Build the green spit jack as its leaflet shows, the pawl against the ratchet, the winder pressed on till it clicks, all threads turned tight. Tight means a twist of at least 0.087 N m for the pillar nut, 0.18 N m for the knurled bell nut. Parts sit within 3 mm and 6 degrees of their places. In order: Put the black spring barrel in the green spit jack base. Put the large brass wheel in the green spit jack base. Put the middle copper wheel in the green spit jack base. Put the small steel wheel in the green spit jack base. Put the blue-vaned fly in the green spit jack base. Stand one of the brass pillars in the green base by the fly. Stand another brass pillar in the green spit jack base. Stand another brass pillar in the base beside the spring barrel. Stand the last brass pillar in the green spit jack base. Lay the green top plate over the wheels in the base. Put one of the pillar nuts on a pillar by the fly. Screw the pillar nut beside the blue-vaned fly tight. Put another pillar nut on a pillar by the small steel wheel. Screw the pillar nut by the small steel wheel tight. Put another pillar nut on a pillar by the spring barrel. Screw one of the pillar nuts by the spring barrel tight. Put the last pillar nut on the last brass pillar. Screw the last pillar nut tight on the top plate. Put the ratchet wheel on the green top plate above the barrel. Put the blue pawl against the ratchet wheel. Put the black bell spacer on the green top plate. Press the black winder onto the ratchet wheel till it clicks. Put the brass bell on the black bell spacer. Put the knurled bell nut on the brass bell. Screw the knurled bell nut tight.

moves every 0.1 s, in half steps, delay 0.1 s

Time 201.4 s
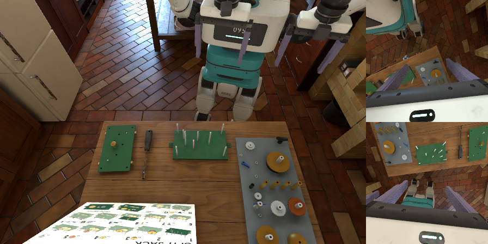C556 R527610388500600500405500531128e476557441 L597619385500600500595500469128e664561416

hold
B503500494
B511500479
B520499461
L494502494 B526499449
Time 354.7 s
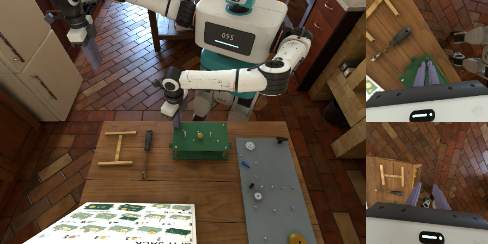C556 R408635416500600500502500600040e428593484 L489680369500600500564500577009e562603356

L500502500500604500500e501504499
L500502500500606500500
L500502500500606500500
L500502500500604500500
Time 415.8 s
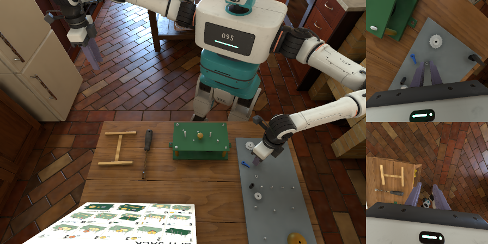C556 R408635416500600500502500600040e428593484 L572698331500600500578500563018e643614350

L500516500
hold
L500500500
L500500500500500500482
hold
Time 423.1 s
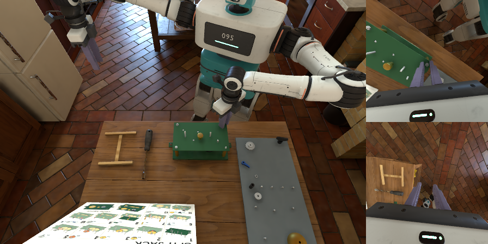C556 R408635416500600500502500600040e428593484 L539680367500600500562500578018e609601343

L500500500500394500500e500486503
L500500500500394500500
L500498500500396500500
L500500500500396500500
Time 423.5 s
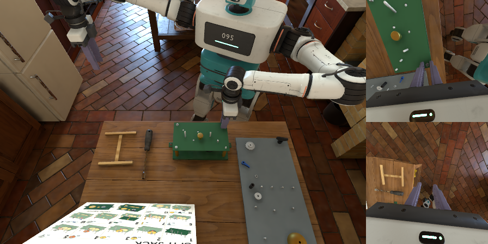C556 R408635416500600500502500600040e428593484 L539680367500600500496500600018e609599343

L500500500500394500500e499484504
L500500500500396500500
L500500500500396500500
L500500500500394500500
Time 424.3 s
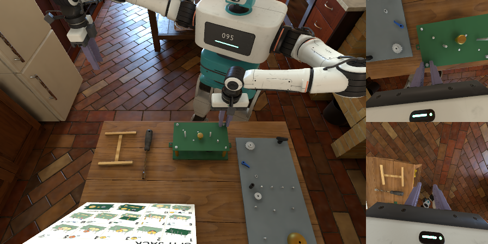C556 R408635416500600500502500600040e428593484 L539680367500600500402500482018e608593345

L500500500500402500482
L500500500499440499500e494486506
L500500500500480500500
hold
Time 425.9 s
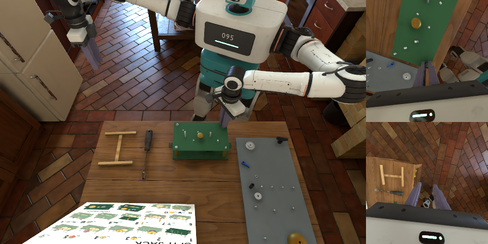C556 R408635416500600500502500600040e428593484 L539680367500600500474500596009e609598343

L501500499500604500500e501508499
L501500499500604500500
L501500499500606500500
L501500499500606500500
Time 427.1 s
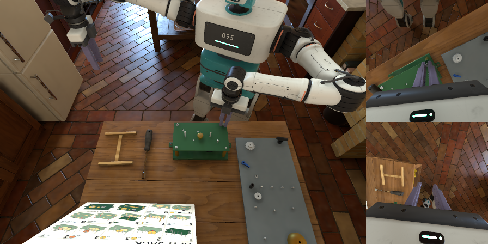C556 R408635416500600500502500600040e428593484 L539680367500600501589500454009e609605342

L500500497499604501500
L499500499499604501500
L499500499500598500510
L499500499500562500509
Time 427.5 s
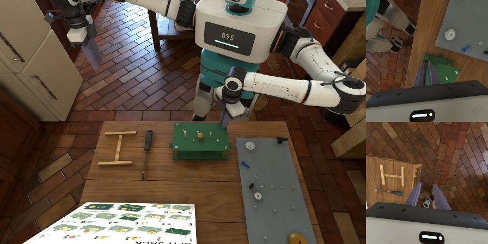C556 R408635416500600500502500600040e428593484 L539680367500600501520501402009e610607342

hold
hold
L500500500500500500500
hold
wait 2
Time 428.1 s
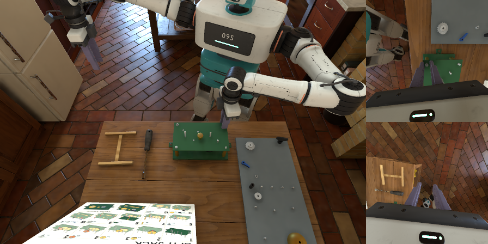C556 R408635416500600500502500600040e428593484 L539680367500600500511500401018e610608341

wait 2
L500500500500456500500e501490501
L500500500500410500500
L499498501500396500500
L500500500500396500500
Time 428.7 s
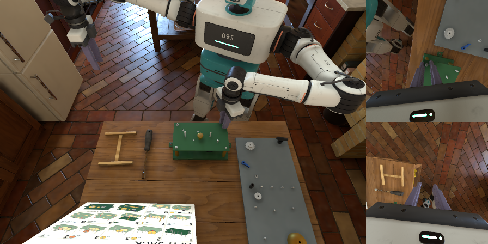C556 R408635416500600500502500600040e428593484 L539680367500600500552500415018e610606342

L500500500500394500500e497488503
L500500500500394500500
L500500500500396500500
L500500500500396500500e499490501
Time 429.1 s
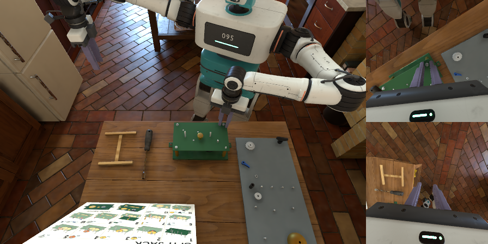C556 R408635416500600500502500600040e428593484 L539680367500600500598500478018e609604342

L500500500500394500500
L500500500500394500500
L500500500500396500500e500488503
L500500500500396500500
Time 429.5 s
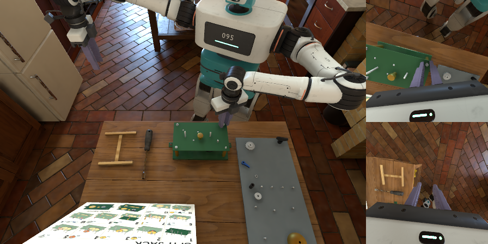C556 R408635416500600500502500600040e428593484 L539680367500600500583500555018e609602343

L500498500500394500500
L500498500500394500500
L500500500500396500500e500486503
L500502500500396500500
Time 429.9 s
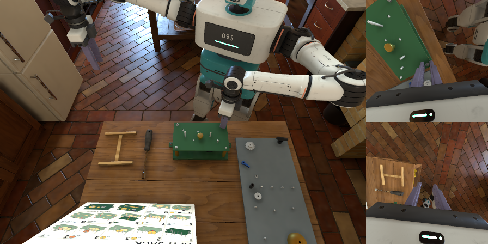C556 R408635416500600500502500600040e428593484 L539680367500600500518500598018e609599343

L500500500499396501500
L500500500500394500500e499486504
L500500500500394500500
L500500500500396500500
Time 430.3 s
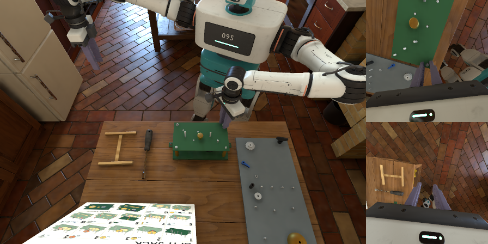C556 R408635416500600500502500600040e428593484 L539680367500600500441500581018e609597344

L500500500500396500500
L500500500500394500500e497482506
L500500500500394500500
L500498500500396500500
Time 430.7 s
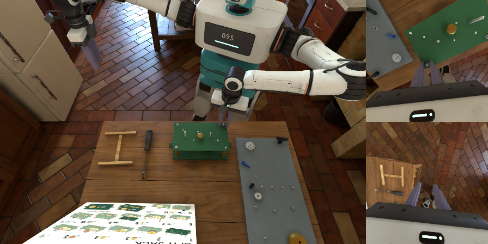C556 R408635416500600500502500600040e428593484 L539680367500600500401500514018e608594345

L500500500500396500500
L500500500499402499482
L500500500499440499500
L500500500500480500500
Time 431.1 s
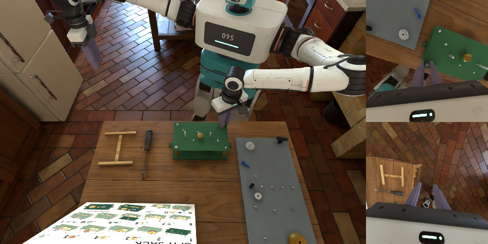C556 R408635416500600500502500600040e428593484 L539680367500600500414500448018e608592345

L500500500
L500500500500508500500
L500500500500544500500e500500500
L500500500500584500500
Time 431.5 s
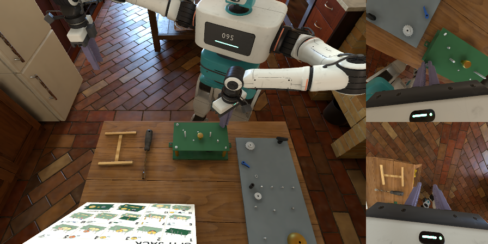C556 R408635416500600500502500600040e428593484 L539680367500600500416500447009e608592345

L500500500500602500500
L500500500500604500500
L500500500500606500500e504512496
L500500500500606500500
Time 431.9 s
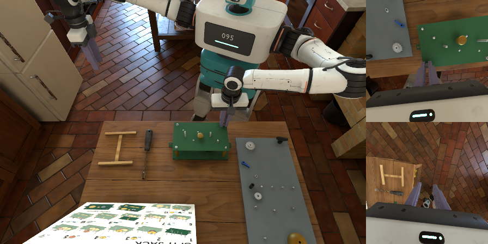C556 R408635416500600500502500600040e428593484 L539680367500600500402500520009e608595344

L500500500500604500500
L500500500500604500500
L500500500500604500500e503510497
L500500500501606499500
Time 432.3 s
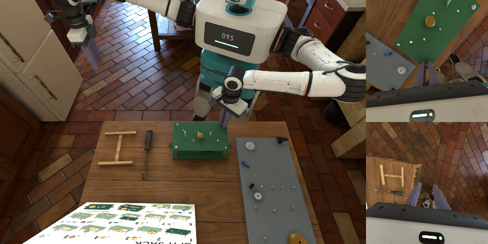C556 R408635416500600500502500600040e428593484 L539680367500600500447500585009e609598344

L500500500501606499500
L500500500500604500500e503508497
L501500499500604500500
L501500499500606500500
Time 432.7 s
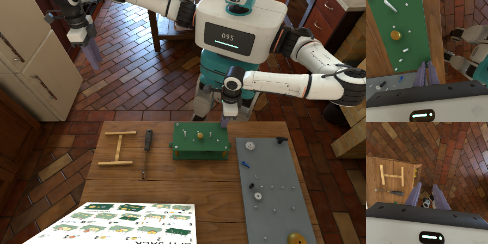C556 R408635416500600500502500600040e428593484 L539680367500600500524500597009e609600343

L501500499500606500500
L501500499500604500500e501506499
L501500499500604500500
L501500499500604500500
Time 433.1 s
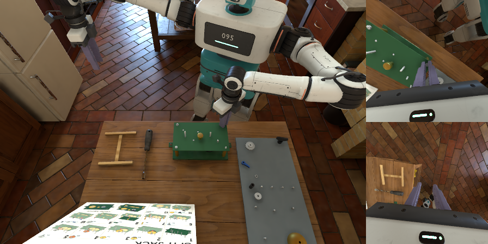C556 R408635416500600500502500600040e428593484 L539680367500600500587500550009e609603342

L501500499500604500500
L500500497500606500500e497504500
L500500497499606499500
L500500497499604501500
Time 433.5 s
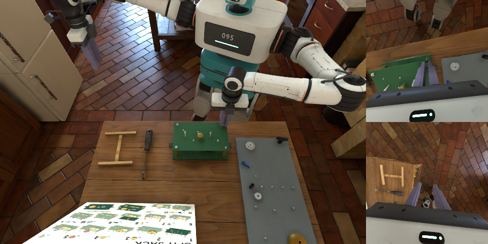C556 R408635416500600500502500600040e428593484 L539680367500600501596500472009e609605342

L499500499500604500500
L499502499500604500500e499506499
L499502499499606501500
L499502499499598501510
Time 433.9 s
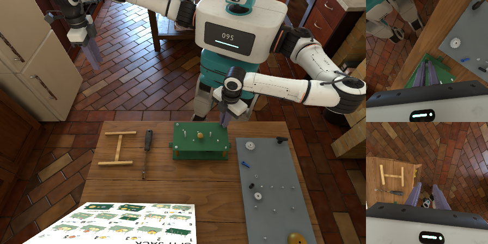C556 R408635416500600500502500600040e428593484 L539680367500600501547500412009e609607342

L499502499500560500509
L499500499500520500500
hold
hold
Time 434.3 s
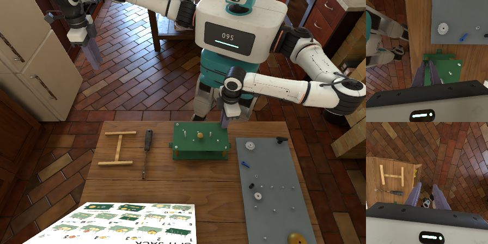C556 R408635416500600500502500600040e428593484 L539680367500600500511500401019e609608341

hold
hold
hold
L501500501500456500500e501490501
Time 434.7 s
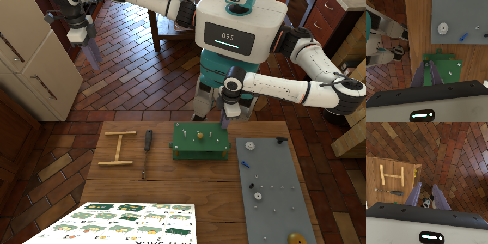C556 R408635416500600500502500600040e428593484 L539680367500600500512500401018e609608342

L501500501500412500500
L500500500500396500500
L500502500500394500500
L500500500500394500500e497488503
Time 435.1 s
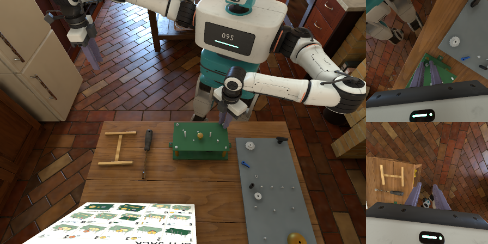C556 R408635416500600500502500600040e428593484 L539680367500600500575500434018e609606342

L500500500500396500500
L500498500500396500500
L500500500500396500500
L500500500500394500500e501488501
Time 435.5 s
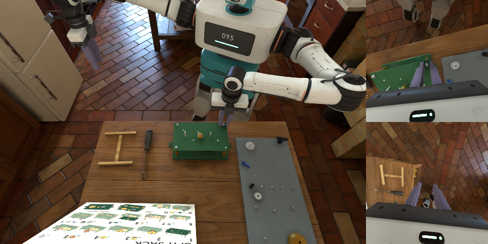C556 R408635416500600500502500600040e428593484 L539680367500600500600500508018e609604342

L500500500500394500500
L500500500500396500500
L500500500500396500500e500488503
L500500500500394500500
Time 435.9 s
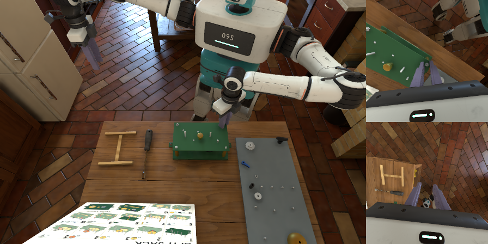C556 R408635416500600500502500600040e428593484 L539680367500600500563500578018e609601343

L500500500500394500500
L500500500500396500500
L500500500499396501500e499484504
L499500501499394501500
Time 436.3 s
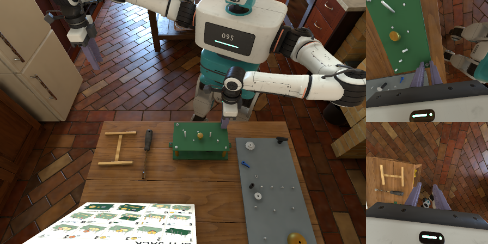C556 R408635416500600500502500600040e428593484 L539680367500600500498500600018e609600343

L500500500500394500500
L500500500500396500500
L500500500500396500500e499484504
L500500500500396500500
